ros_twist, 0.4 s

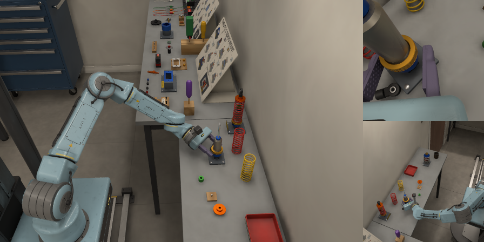R 583 258 50, 72 -60 -34, -64 -77 0, 55. Camera 461 -516 918, 1 74 -67, 100 -2 -1

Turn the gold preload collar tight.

twist: {linear: {x: 0.068, y: -0.032, z: -0.001}, angular: {x: 0.00, y: 0.00, z: 0.00}}
gripper: {position: 0.055}
